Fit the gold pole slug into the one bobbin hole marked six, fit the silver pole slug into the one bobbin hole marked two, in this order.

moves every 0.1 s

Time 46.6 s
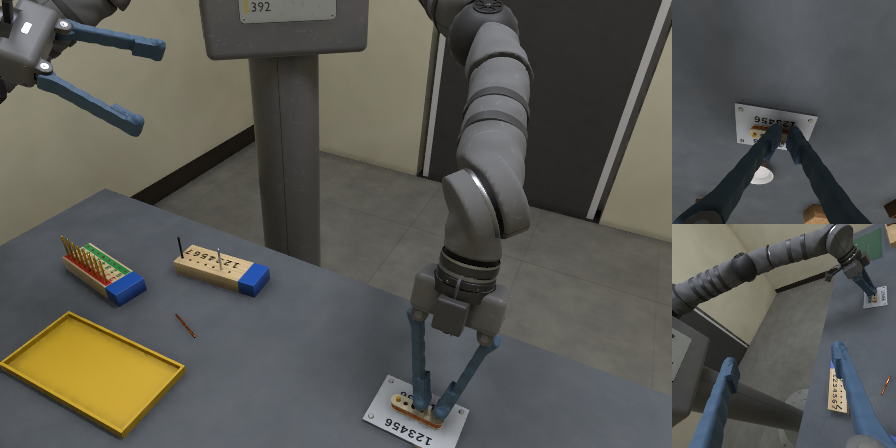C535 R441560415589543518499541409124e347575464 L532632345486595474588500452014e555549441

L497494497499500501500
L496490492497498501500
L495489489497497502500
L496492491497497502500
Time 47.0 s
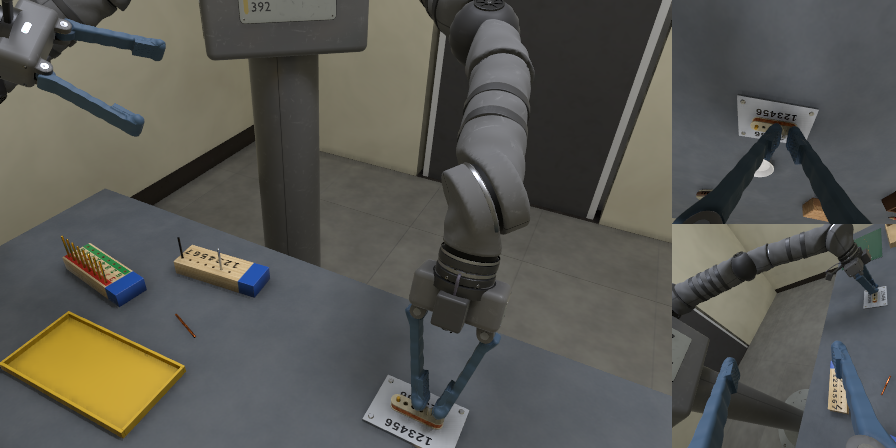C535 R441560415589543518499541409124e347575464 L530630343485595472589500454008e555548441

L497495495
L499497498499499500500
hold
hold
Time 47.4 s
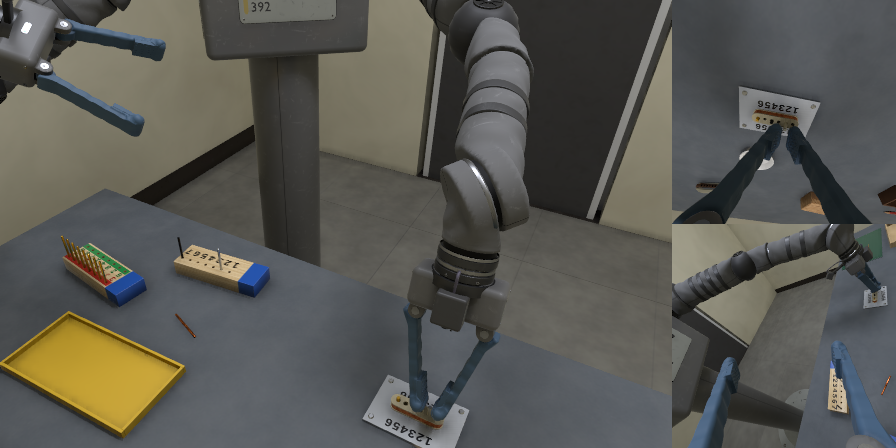C535 R441560415589543518499541409124e347575464 L529629341485594470589500455008e555548441

L500500500500500500492
hold
L500500500
hold
hold
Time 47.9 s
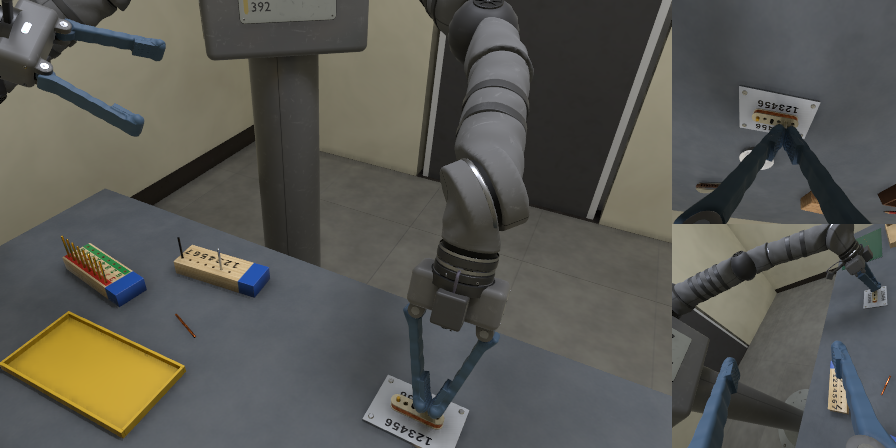C535 R441560415589543518499541409124e347575464 L529629341485594470589500455000e555547441

hold
L500501500
L500503500
L500506500
L500508500
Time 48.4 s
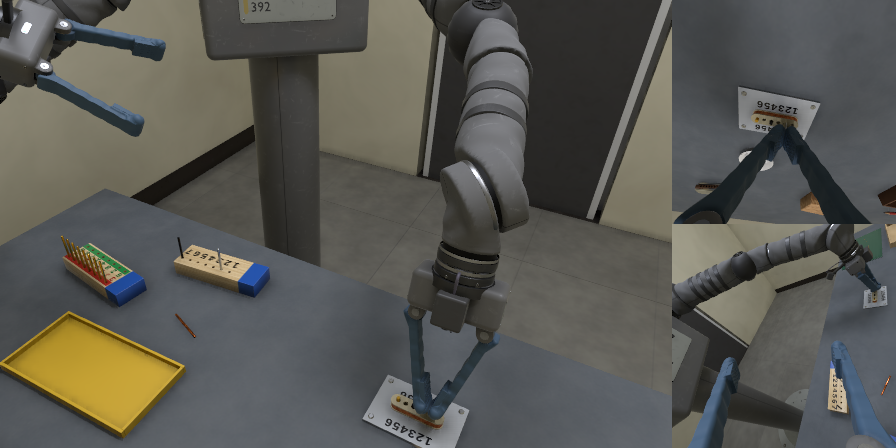C535 R441560415589543518499541409124e347575464 L530629341485594470589500455000e554548441

L500508500
L500508500
L500509500
hold
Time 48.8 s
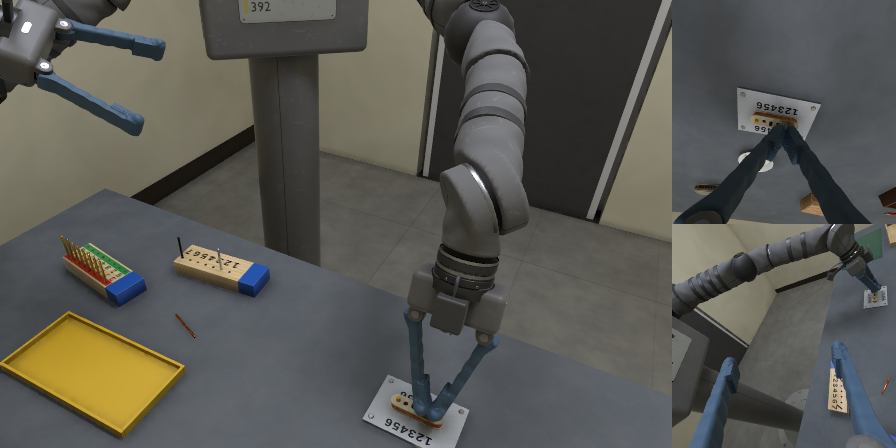C535 R441560415589543518499541409124e347575464 L530630341485594470589500455000e553549441

hold
hold
L500508501
L500507501
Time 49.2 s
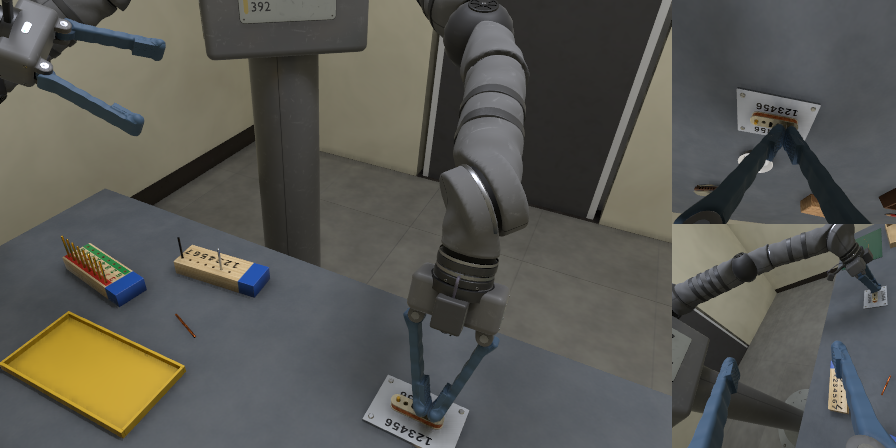C535 R441560415589543518499541409124e347575464 L530631341485594470589500455000e553549441

hold
L499503501
L499502501
L500502500
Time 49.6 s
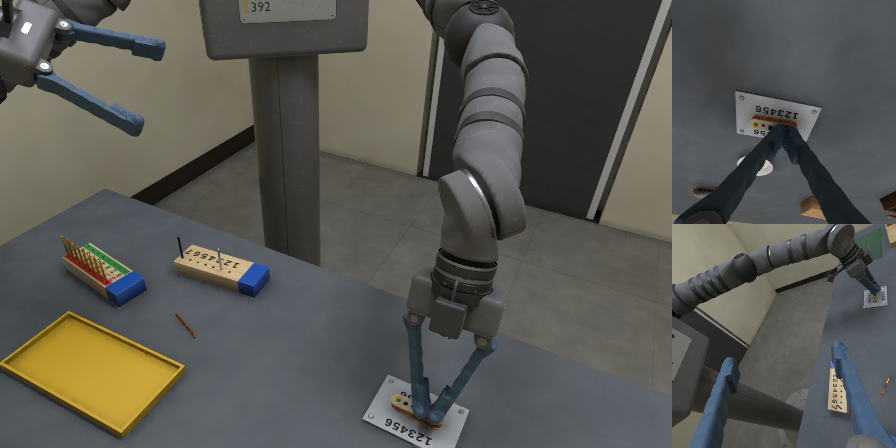C535 R441560415589543518499541409124e347575464 L530632342485594470589500455000e553549441

hold
hold
hold
L499495500
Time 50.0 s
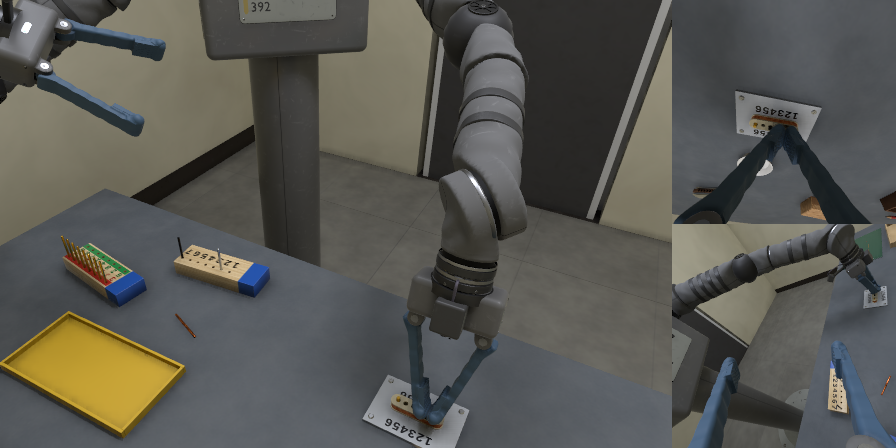C535 R441560415589543518499541409124e347575464 L530632342485594470589500455000e553549441

L500487501498499501540
L500476504494498503540e545491511
L501469510490498504540
L500469514488498505540
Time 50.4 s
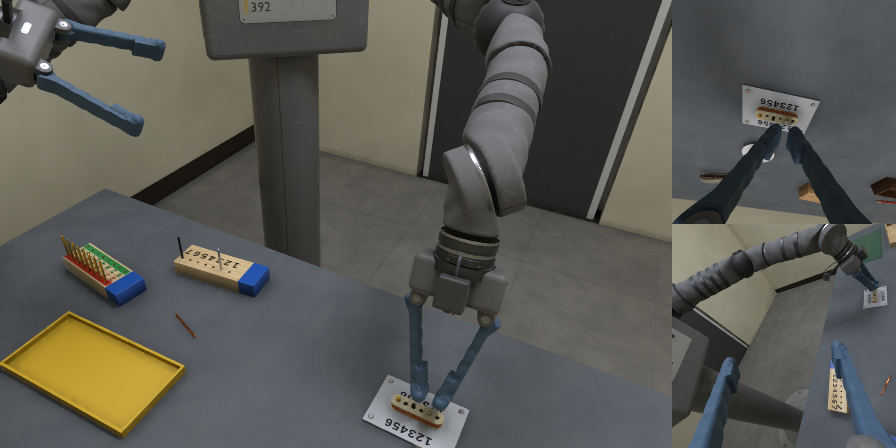C535 R441560415589543518499541409124e347575465 L530626343484592465590499457008e564547443

L496473518489499506540e554506525
L497478518491499506540e542530529
L499480518491498505540e531546532
L502479519490498505540e525556536
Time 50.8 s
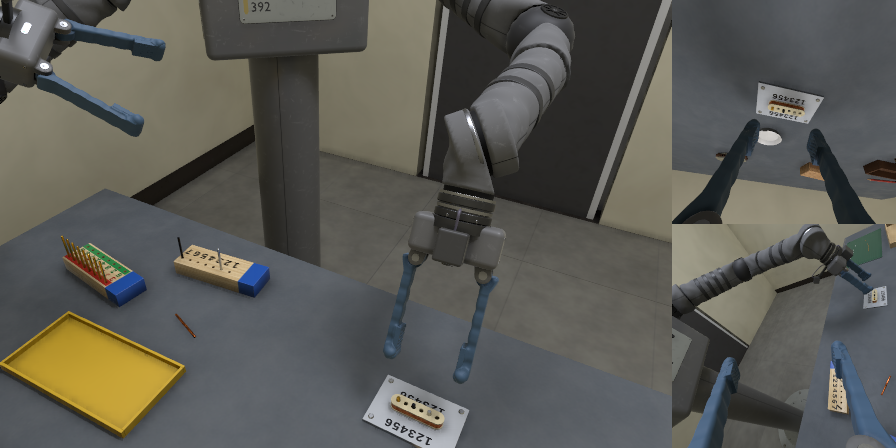C535 R441560415589543518499541409124e347575465 L528618349479586454591499458066e580553453

L503478520488497505540e519558539
L504481520488497505540e514555539
L504485518488497505524e508550537
L502490513489497506500e502543533
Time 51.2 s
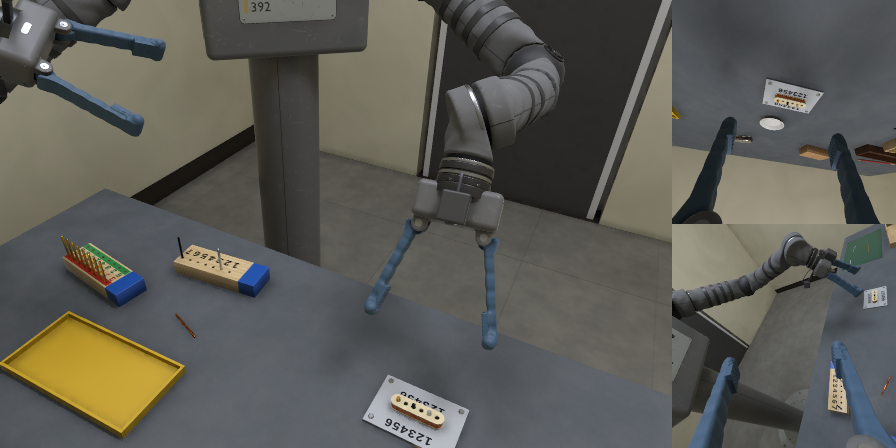C535 R441560415589543518499541409124e347575465 L529610356476577441592499461124e586571465

L502494509490498505500e499537528
L501497505493498504500e497525519
L501499503496499502500
hold
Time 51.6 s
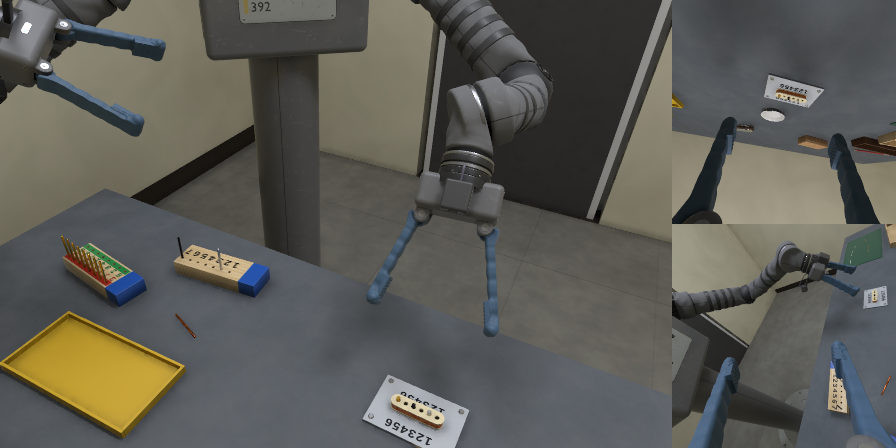C535 R441560415589543518499541409124e347575465 L530609358474571434593500463124e586580472

hold
hold
hold
hold
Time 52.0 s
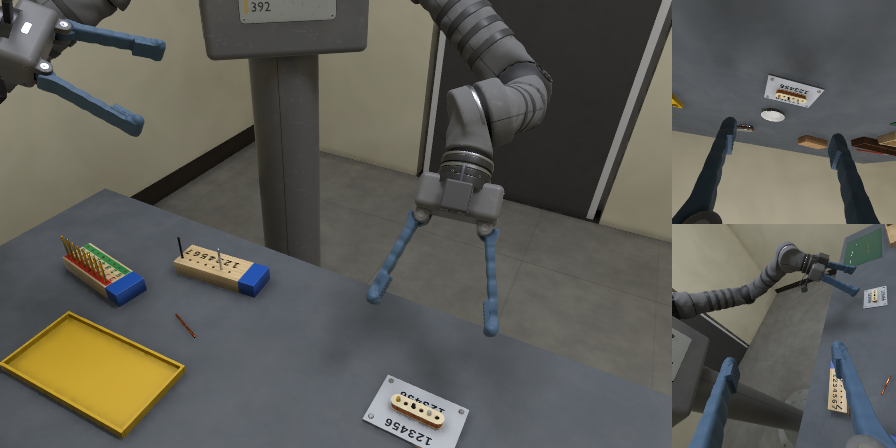C535 R441560415589543518499541409124e347575464 L530609358474571434593500463124e586580473

hold
hold
hold
hold
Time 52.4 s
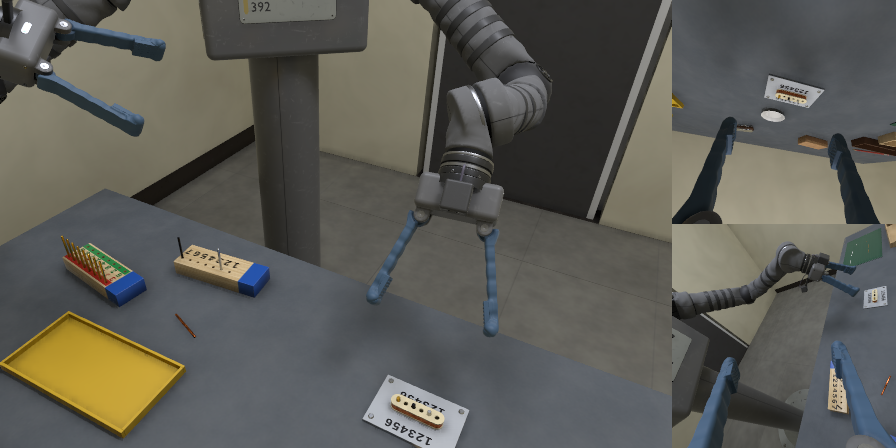C535 R441560415589543518499541409124e347575464 L530609358474571434593500463124e586580472

done
